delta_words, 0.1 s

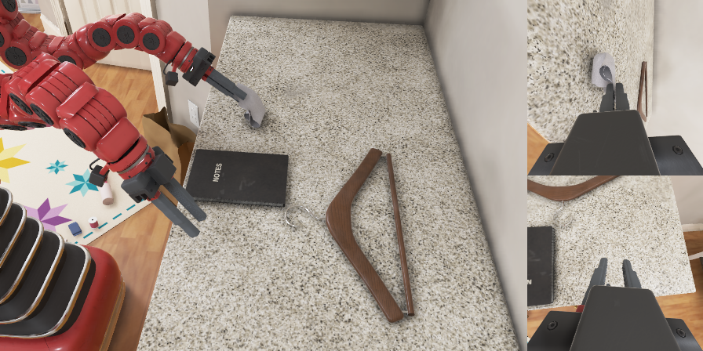R -105 631 525, 57 81 -14, -25 0 -97, 24. L -47 690 964, 82 53 -23, 51 -85 -14, 2. Camera 757, 1 70 71, 100 -1 0

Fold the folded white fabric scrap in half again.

R right 0 L left 16 down 28 away 4 tipaway 1 tipleft 2 close 2
